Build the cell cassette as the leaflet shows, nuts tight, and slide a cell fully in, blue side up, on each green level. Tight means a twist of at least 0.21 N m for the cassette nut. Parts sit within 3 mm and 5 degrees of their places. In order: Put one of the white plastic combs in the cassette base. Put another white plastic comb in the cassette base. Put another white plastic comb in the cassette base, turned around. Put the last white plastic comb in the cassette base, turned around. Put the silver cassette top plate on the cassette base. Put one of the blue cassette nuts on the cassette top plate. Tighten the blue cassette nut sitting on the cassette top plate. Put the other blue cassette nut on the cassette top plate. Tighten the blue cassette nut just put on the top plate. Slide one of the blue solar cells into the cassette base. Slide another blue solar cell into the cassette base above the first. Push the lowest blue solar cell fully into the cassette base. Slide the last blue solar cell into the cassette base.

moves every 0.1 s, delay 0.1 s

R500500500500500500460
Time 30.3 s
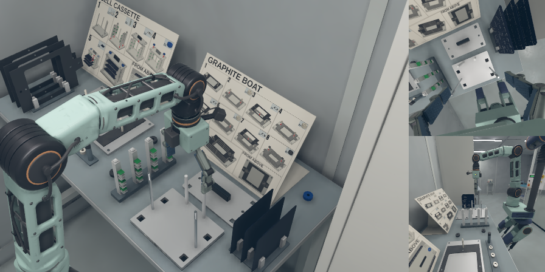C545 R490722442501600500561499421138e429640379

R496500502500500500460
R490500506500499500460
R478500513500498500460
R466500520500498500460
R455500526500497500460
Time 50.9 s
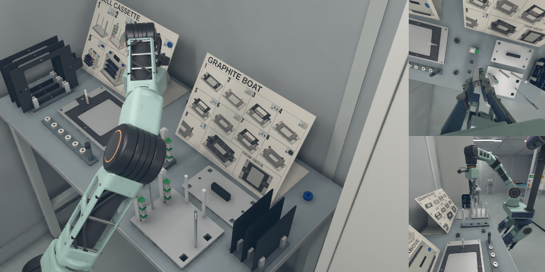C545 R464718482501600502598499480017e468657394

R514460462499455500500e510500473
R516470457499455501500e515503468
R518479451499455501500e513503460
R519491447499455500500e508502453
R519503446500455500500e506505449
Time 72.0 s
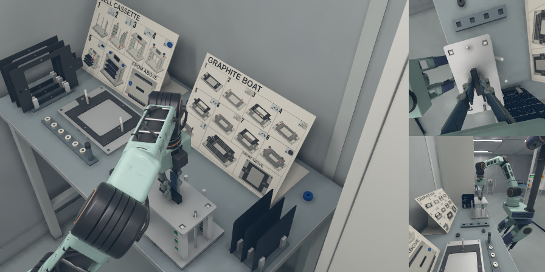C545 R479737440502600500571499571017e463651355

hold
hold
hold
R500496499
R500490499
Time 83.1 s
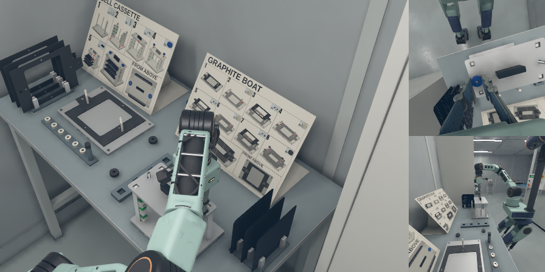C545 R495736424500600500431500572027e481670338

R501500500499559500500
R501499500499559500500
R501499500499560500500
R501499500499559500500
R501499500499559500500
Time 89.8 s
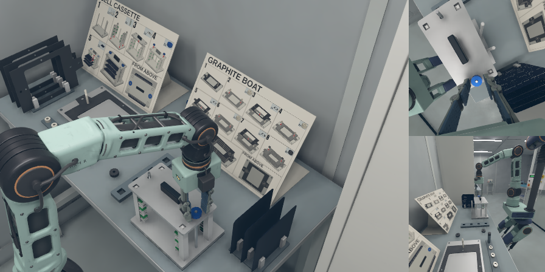C545 R495736424500600500578500563039e429639373

R500500500501442499500
R499500500501443499500
R500500500500444499495
R500500500500447499500
R500500500500457500462
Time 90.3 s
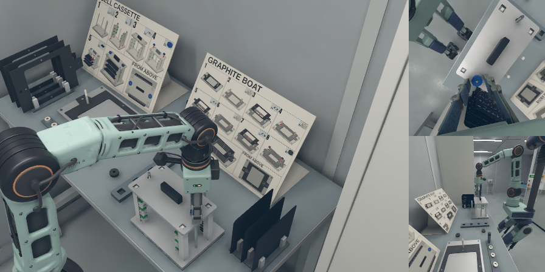C545 R495736424501600500483500599035e428639373

R500500499500477500500
R500500499500493500500
hold
hold
hold
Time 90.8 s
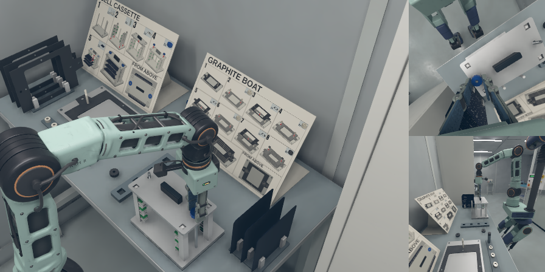C545 R495736424501600500454500589029e428639373

R500500499500525500500
R500500499500548501500
R500500499499557501500
R500500499499558501500
R500500499500557501500
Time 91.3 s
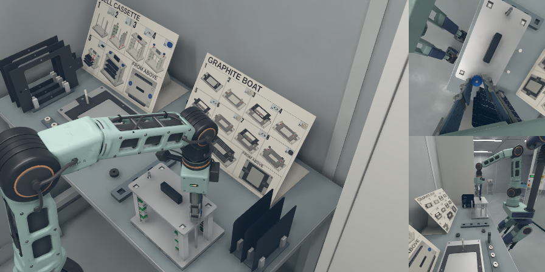C545 R495736424501600500520500598029e428639373

R500500499499557501500
R500500500499558501500
R500500500499558501500
R500500500499557501500
R500500500499557501500
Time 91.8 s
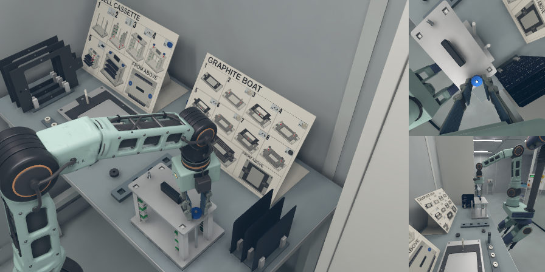C545 R495736424501600500596499529029e428639373

R501500500500557501500
R501500500500558501500
R501500500500558501500
R501500500500557501500
R501500500500557501500
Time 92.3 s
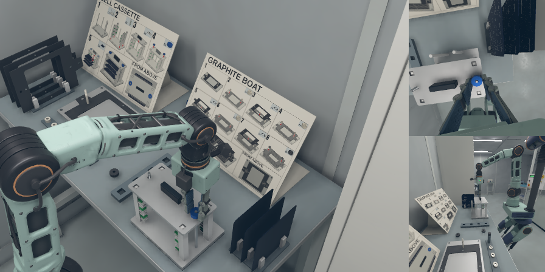C545 R495736424501600499571499430029e428639374

R501500499500557501500
R501500499500558501500
R501500499500558500500
R501500499500557500500
R501500499500558500500
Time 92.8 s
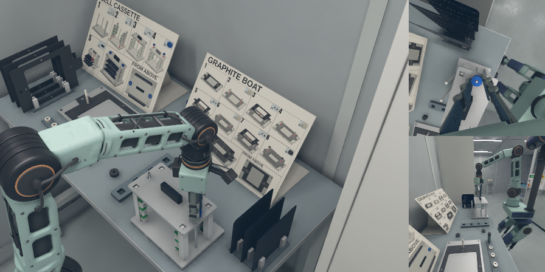C545 R495737424500600500473500404029e429639374

R501500499500558500500
R501500499500558501500
R501500499500558501500
R501500498499557501500
R501500498499556501500
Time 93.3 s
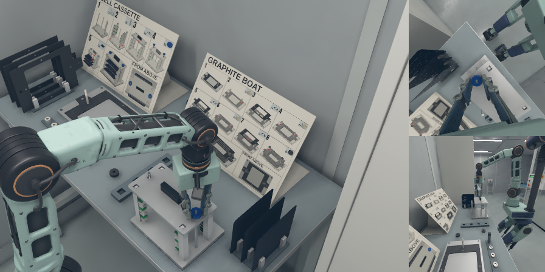C545 R495737424501600501402501479029e428639374

R501500498499556501500
R500500498499553501500
R500500499499546501500
R500500499500526501500
R500500499500509501500
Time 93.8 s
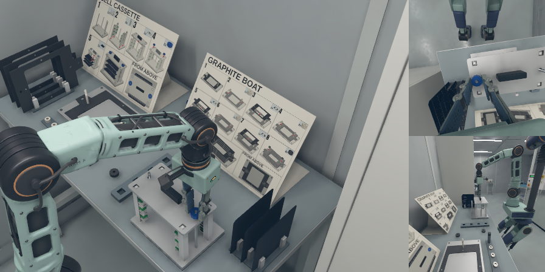C545 R495737424501600500424501565029e428639374

hold
hold
R500500499500500500510
hold
R500500499
